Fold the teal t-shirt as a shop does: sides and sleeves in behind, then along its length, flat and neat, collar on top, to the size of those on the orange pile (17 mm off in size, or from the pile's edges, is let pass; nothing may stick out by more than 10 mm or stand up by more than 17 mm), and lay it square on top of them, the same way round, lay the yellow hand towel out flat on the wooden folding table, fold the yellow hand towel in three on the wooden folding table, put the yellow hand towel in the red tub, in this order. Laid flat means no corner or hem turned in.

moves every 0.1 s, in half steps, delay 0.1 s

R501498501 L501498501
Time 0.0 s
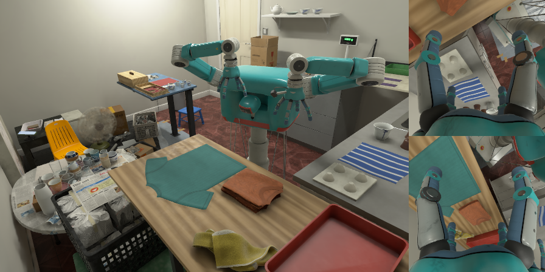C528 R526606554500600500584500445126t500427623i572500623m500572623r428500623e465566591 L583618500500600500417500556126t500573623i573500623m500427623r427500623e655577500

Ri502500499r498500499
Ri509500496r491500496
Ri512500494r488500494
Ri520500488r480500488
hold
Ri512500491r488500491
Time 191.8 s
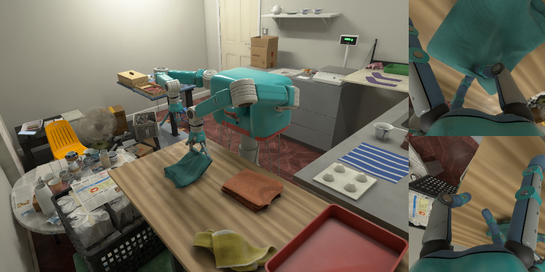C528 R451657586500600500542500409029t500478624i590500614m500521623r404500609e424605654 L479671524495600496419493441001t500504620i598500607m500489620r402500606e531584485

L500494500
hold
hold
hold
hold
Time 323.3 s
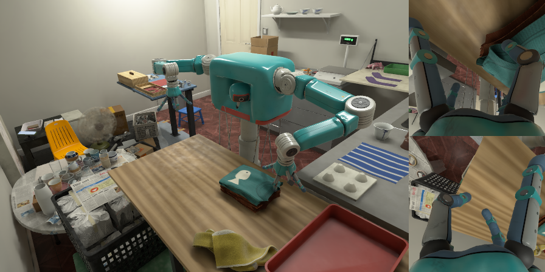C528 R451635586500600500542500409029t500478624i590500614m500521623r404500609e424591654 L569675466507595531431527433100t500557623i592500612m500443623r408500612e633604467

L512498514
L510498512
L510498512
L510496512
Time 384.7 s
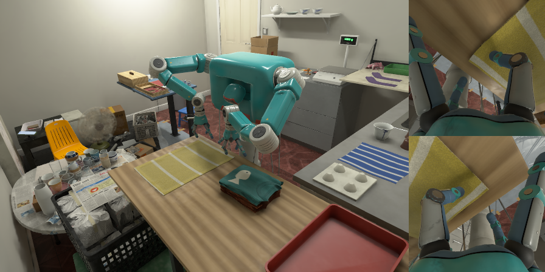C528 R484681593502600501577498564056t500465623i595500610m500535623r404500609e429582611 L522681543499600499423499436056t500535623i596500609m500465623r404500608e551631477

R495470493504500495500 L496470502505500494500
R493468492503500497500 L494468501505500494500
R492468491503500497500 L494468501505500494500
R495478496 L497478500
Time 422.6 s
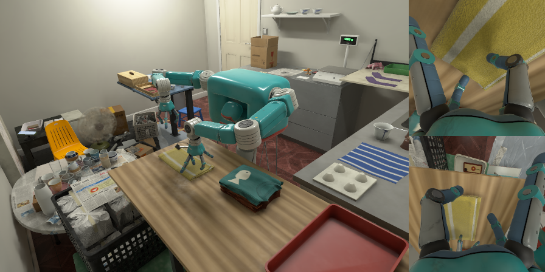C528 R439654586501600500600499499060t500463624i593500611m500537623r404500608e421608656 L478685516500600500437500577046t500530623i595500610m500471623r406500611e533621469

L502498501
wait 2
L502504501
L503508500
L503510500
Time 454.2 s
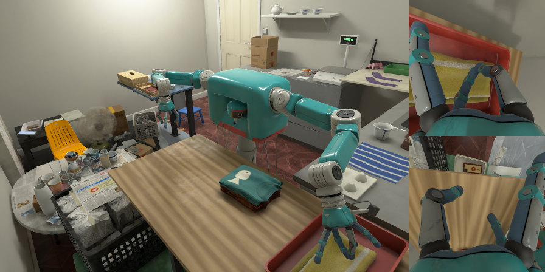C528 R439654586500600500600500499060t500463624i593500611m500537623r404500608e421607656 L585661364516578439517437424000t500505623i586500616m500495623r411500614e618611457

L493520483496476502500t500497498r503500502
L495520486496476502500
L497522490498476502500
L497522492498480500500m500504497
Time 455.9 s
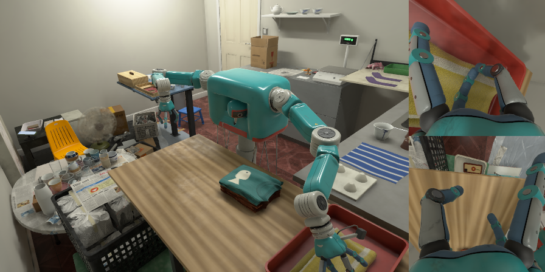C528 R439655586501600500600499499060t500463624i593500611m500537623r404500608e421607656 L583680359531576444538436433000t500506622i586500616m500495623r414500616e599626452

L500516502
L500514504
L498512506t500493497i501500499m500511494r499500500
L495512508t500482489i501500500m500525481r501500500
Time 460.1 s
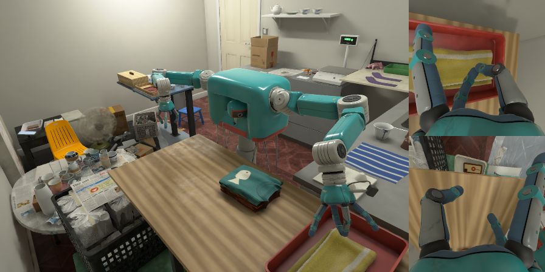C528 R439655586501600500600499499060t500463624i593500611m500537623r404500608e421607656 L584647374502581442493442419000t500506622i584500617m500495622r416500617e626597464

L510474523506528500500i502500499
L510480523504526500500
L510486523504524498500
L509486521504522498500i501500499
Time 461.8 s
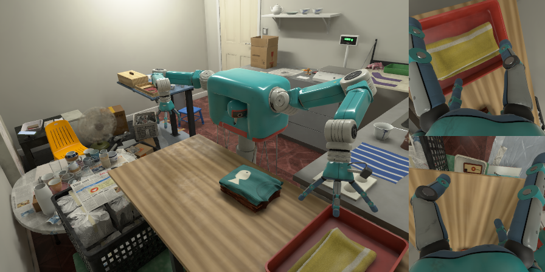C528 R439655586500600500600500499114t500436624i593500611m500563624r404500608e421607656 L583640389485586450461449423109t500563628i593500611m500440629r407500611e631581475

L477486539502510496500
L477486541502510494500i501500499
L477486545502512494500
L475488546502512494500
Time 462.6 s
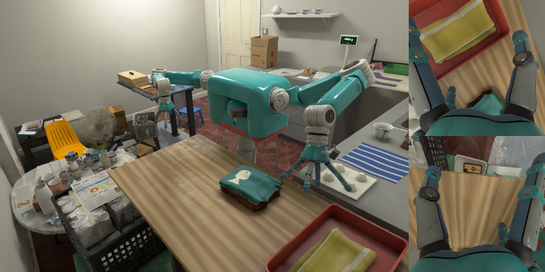C528 R439654586500600500600500499126t500427623i593500611m500573623r404500608e421607656 L572635407484588455445455430126t500573623i596500608m500428624r404500609e632574481

L472490552502514494500
L470492552502514494500
L470494552502512494500
L468494552502512494500
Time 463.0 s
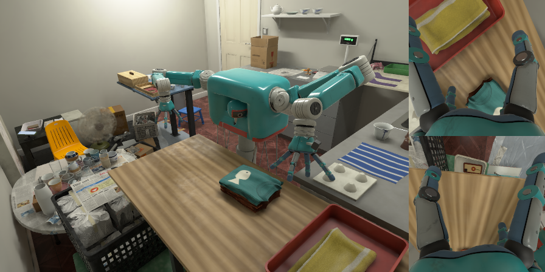C528 R439654586500600500600500499126t500427623i593500611m500573623r404500608e421607656 L565634420484590458435459436126t500573623i596500608m500428623r404500609e632571483

L468494554503512492500e499510492
L470496554503510492500e499514488
L470496554500510494500
L468494552500510494500
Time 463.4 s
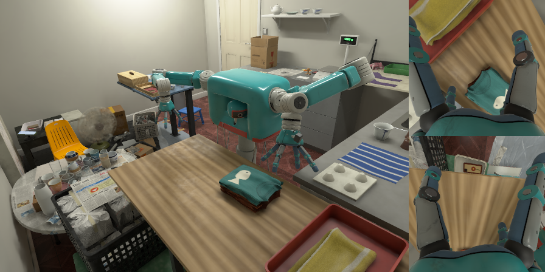C528 R439655586501600500600499499126t500427623i593500611m500573623r404500608e421608656 L559633430486591461429463440126t500573623i596500608m500428623r404500609e632573482

L470496552501510492500
R500498500 L470498552501512492500
L470498550500512494500
L473496548502510494500e475612422
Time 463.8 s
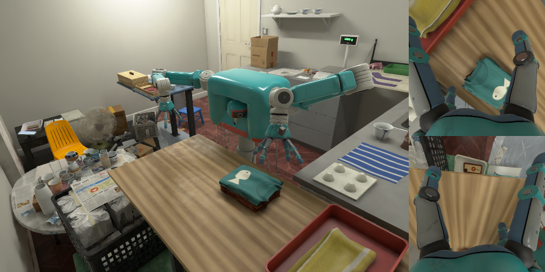C528 R439654586500600500600500499126t500427623i593500611m500573623r404500608e421608656 L552632441487591462422467447126t500573623i596500608m500428623r404500609e630578476

L475496544500508494500e460626417
L475498540500508496500e448590440
L475496542500508494500e447550458
L477494543500508494500e450524470
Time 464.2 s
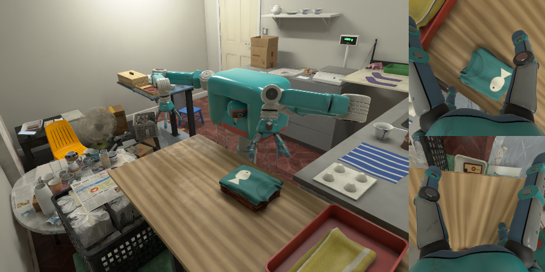C528 R439655585500600500600500499126t500427623i593500611m500573623r404500608e421608656 L546632451488592463418470451126t500573623i596500608m500428623r404500609e623599461

L479496539500506494500e455508477
L482500535500506496500e463502483
L482498531500506496500e467494488
L486498529500506496500e471494490
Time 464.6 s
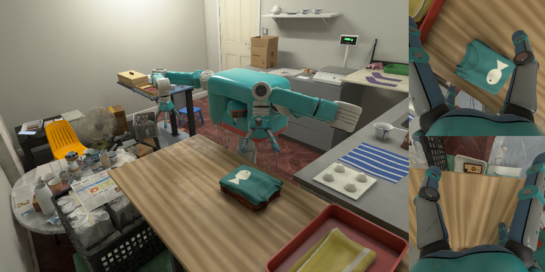C528 R438655586500600500600500499126t500427623i593500611m500573623r404500608e421608656 L541632460490593464414474457126t500573623i596500608m500428623r404500609e611602456

L488496525e473500490
L493498514500502498500e486500493
hold
hold
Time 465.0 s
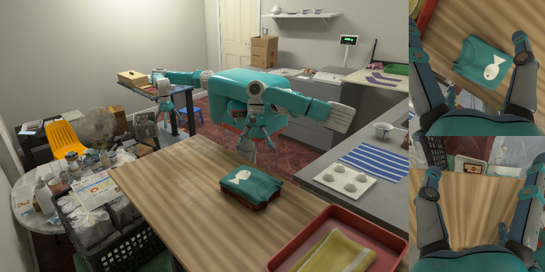C528 R438655586501600500600499499126t500427623i593500611m500573623r404500608e421608656 L538632464491593464412476459126t500573623i596500608m500428623r404500609e607601454

hold
hold
hold
hold
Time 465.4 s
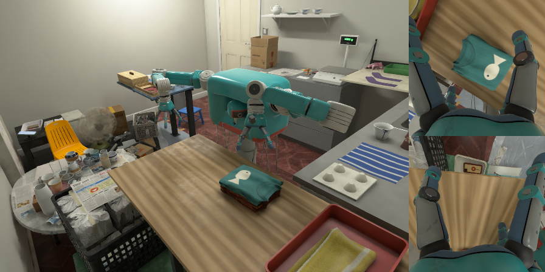C528 R438654586501600500600499499126t500427623i593500611m500573623r404500608e421607656 L538632464491593464412476459126t500573623i596500608m500428623r404500609e607601454

hold
hold
hold
hold
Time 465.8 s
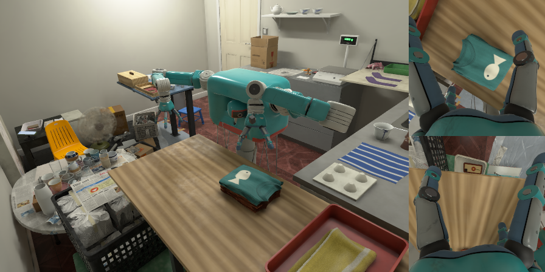C528 R438654586501600500600499499126t500427623i593500611m500573623r404500608e421607656 L538632464491593464412476459126t500573623i596500608m500428623r404500609e607601454

hold
hold
hold
hold
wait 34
done
